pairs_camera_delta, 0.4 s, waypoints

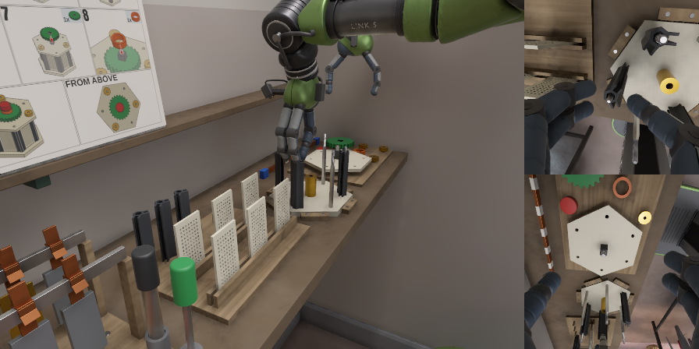R 236 -226 965, -4 98 17, 94 10 -32, 100, tips 0 -59 145, 12 58 147, -12 57 146. L 68 -42 711, -7 98 20, 53 -13 84, 30, tips 0 24 146, 12 -23 146, -12 -25 146. Base. Camera 351, -3 -93 -36

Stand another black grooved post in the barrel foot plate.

R: position x=+0 y=+0 z=-1 grip=+1 thumb thumb_x=+0 thumb_y=+1 thumb_z=+0 index index_x=+0 index_y=+1 index_z=+0 middle middle_x=+0 middle_y=+1 middle_z=+0 | L: position x=-51 y=-25 z=-42 rotation rx=+0.4 ry=+24.9 rz=+10.5 grip=+2 thumb thumb_x=+0 thumb_y=+1 thumb_z=+0 index index_x=+0 index_y=-1 index_z=+0 middle middle_x=+0 middle_y=+1 middle_z=+1 | base forward=+0 left=+0 turn_left=+0.0
